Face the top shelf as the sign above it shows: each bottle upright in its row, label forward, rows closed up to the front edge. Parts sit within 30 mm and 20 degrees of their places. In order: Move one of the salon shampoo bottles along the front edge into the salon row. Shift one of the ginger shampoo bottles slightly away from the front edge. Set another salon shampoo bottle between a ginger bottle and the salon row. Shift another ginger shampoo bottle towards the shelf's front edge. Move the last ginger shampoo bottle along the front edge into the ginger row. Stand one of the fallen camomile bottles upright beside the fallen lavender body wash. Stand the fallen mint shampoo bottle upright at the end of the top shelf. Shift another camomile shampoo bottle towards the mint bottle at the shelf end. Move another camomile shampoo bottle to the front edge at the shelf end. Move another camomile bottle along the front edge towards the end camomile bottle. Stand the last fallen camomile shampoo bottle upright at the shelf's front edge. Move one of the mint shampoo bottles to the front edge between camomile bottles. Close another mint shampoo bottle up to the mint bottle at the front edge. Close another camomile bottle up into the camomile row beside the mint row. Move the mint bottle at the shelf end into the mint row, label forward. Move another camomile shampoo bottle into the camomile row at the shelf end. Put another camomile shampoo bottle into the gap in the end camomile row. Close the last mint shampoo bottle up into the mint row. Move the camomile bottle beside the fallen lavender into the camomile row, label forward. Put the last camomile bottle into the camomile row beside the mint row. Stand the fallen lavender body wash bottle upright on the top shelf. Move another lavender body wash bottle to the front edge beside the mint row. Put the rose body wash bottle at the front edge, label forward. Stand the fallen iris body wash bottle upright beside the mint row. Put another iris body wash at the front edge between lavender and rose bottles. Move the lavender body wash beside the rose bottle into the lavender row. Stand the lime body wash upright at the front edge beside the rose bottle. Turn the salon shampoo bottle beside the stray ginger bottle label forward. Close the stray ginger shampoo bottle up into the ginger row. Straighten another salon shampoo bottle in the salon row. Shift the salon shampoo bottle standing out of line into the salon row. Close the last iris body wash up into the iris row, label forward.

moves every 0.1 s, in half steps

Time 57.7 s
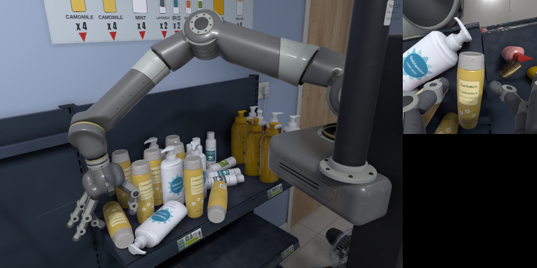C519 R434624428512599507412514454073t500450676i530616664m500546678r470625657e504499443

hold
Ri500505496
Ri500505496
R500498500i500505496
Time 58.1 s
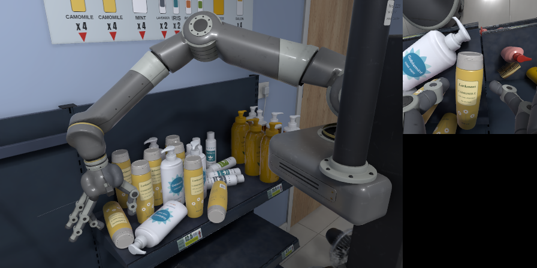C519 R434625428513599506413514454073t500450676i530621660m500546678r470625657e504500443

R501514502i500504496
R507544506
R510562507t500508500m500492500
R507556506t500512500m500488500
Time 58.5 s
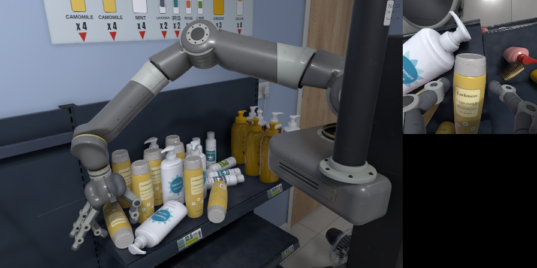C519 R435634428513599506413514454066t500454676i530624657m500543678r470625657e502505443

R506538504t500512500m500488500e497526508
R503516501t500502499m500497499
Rt500507498i500497503m500487497r500497502
Rt500515496i500493506m500474492r500494505
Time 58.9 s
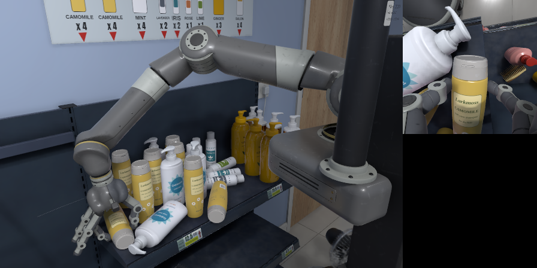C519 R435638429513599507413514454056t500459676i530623658m500538678r470623658e502508444

R500502500t500521495i500493506m500467490r500493506
Ri500492506r500492506
Rt500522495i500492506m500468490r500492506
R500500500i500492506r500492506
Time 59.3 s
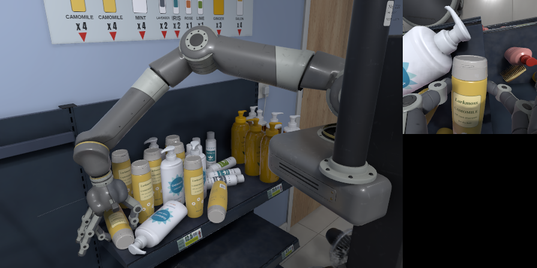C519 R435638429513599507413514453053t500459675i530613666m500536677r470614666e502508444

Ri500492505r500492505
Ri500492505r500492505
R500498500i500492505r500492505
R500492500i500492505r500492505
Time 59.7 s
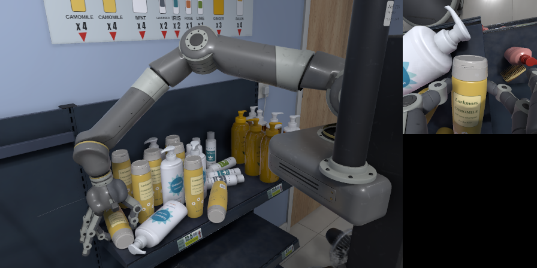C519 R435637429513599507413514453053t500460675i530604672m500536677r470604672e502508444

R502478499r500492504
R500456500
R499438503
R499430503r500497501
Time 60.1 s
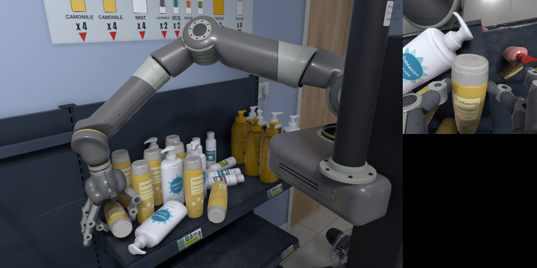C519 R435628429512599506413514453053t500460675i530599675m500536677r470597675e504503444

R497430503
R498430505
R497432508
R494432511
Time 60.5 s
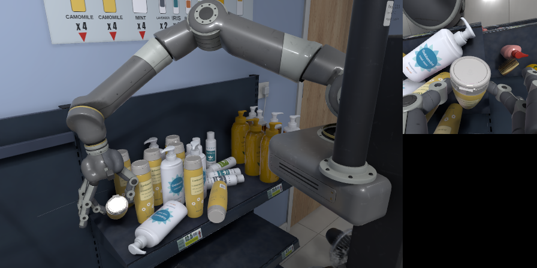C519 R434613430512599506413514453053t500460675i530599675m500536677r470595676e507493444

R492436517e515474504
R489440523500502500500
R488448526491502500500
R490462522479500498500
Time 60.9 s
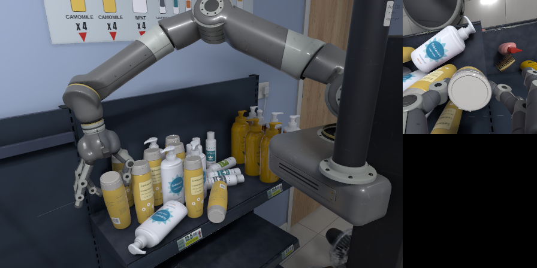C519 R432601435513599501412511453053t500460675i530599675m500536678r470595676e511489446

R495476518468502497500
R498486514460504499500
R499492507462504500500
hold
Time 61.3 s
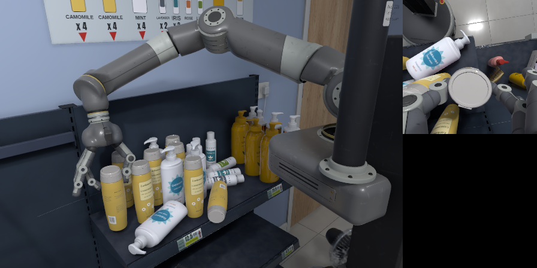C519 R431599437513596475411500454053t500460675i530599675m500536678r470595676e514496456

R500496500496500500500
hold
hold
R511488495
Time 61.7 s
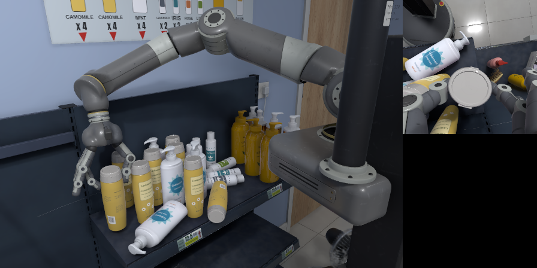C519 R431599437513596474412500453053t500460675i530599675m500536678r470595676e514497457

R522474490500502500500
R537456485
R554444484500502500500
R571440483500502500500
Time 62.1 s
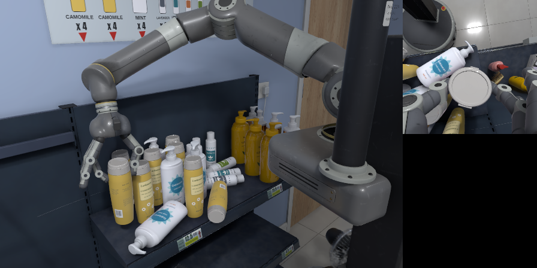C519 R441590433513596474411500455053t500460675i530599675m500536678r470595676e521487459

R585440485499504498500e572428517
R599452496499506498500
R613464507497506497500
R621476515494508496500
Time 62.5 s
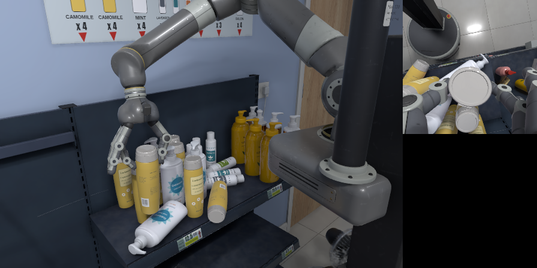C519 R463581433512595473409499459053t500460675i530599675m500536678r470595676e539470463

R624484520491508495500
R624490524490508493500
R623492532490508493500e595470515
R620494540489508494500
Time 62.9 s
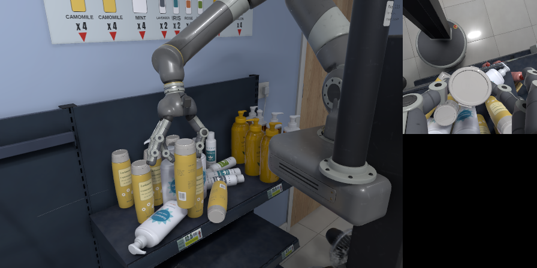C519 R490579438512593466406499465053t500460675i530599675m500536678r470595676e561460465

R617496552489508494500
R611498563489508494500
R602500574489508494500
R593506583489510494500
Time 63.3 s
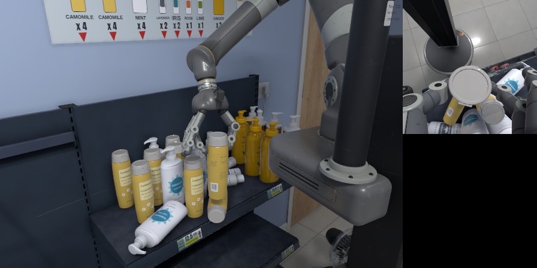C519 R514579452512590458404499471053t500460675i530599675m500536678r470595676e580457467

R588512590489510496500
R577520590492508497500
R568528590494508496500e540536534
R560538591494510496500
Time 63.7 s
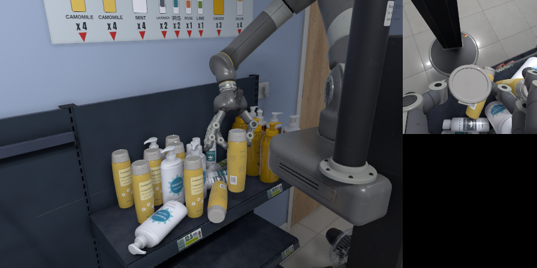C519 R530585472510587451402499478053t500460675i530599675m500536678r470595676e592462472

R557548595495510498500
R551554596497512499500
R540552587499514498500
R522532553
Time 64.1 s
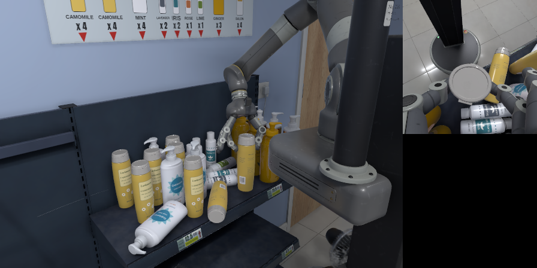C519 R540596491506585448401499487053t500460675i530599675m500536678r470595676e597474481

R506510517502502499500
hold
hold
hold
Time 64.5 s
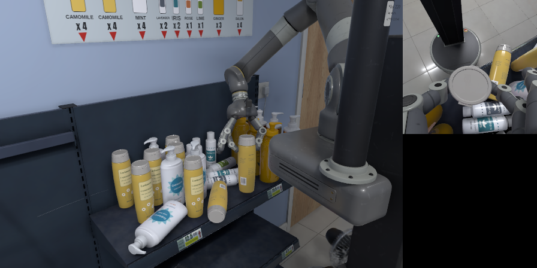C519 R540597491506586449401500488053t500460675i530599675m500536678r470595676e598475482

hold
R505504515509504500500
R509510529516508501500
R511516534514508502500
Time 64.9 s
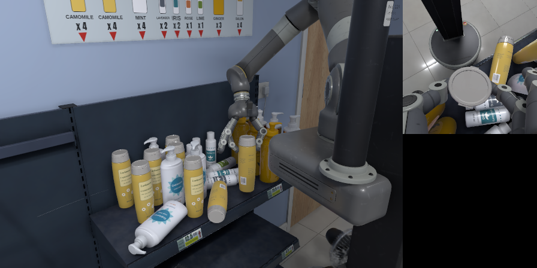C519 R541599496504589455400500491053t500460675i530599675m500536678r470595676e598474481

R511520533508506503500
R507522519503504501500
R503524507t500516496m500475493
R500516500t500506499m500491498
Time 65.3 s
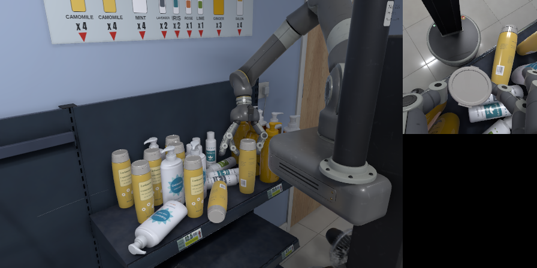C519 R542604499502590456400499494053t500460675i530599675m500537677r470595676e599477483

Rt500499500m500501500
Rt500498500m500502500
Rt500497500m500502500
Rt500496500m500503500
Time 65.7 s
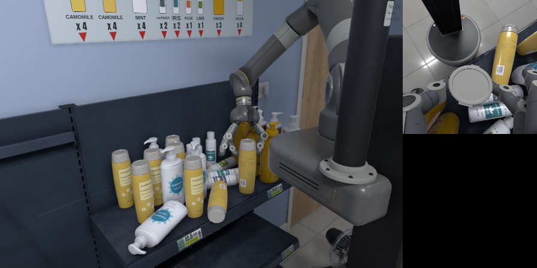C519 R542605499502590457400499494060t500457675i530599675m500540678r470595676e599477483

Rt500490500i500512492m500510500r500514493
Rt500492500i500519488m500510500r500520489
Ri500519487m500507500r500520488
Ri500514490m500502500r500515489
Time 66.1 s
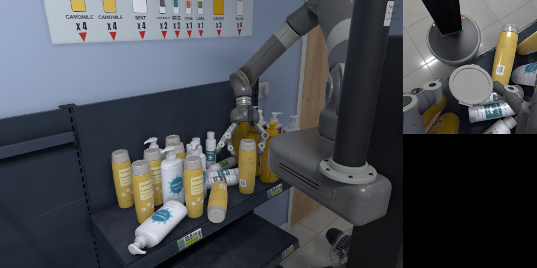C519 R542605499502590457400499494076t500449675i530618663m500549678r470615665e599477483

Rr500510492
Ri500505496r500507494
Ri500503497
Ri500502498
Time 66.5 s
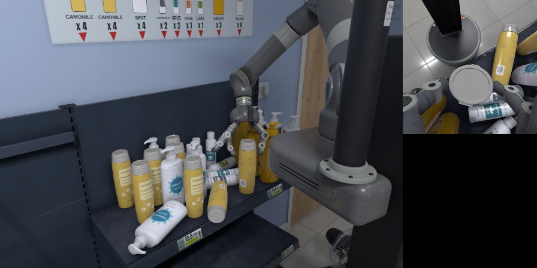C519 R542605499502590457400499494077t500449675i530622659m500549678r470624658e599477483

Ri500502498
Ri500504496r500501499
hold
Ri500504496
Ri500503497
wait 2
R498484505502496499500
R495464509504488498500i500503497
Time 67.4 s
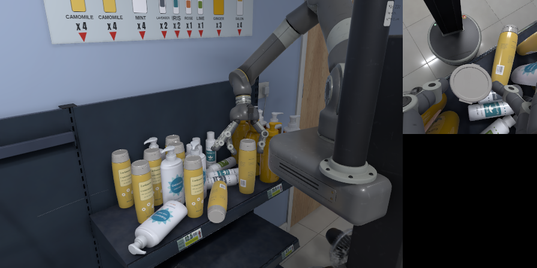C519 R542602500504591458400500491077t500449675i530621660m500549678r470625657e599476483

R491446504505474497500
R484434494507462497500e474460472
R473434484510452498500i500503497
R463442473513446499500t500505500i500505496m500496500
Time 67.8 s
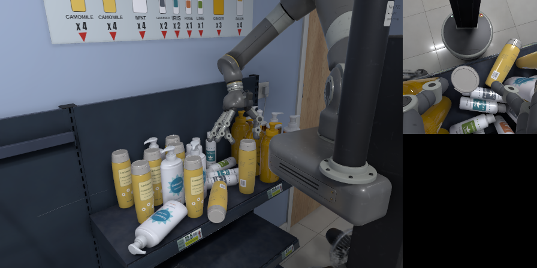C519 R538589498516593467408503461077t500449675i530619662m500549678r470625657e593467477

R446452454514440502500t500512500m500488500
R428462434514434507500t500512500m500488500
R413474421513432509500t500502500m500497500e456468467
R405486414512430512500t500509499i500499500m500487498r500496504e455478474
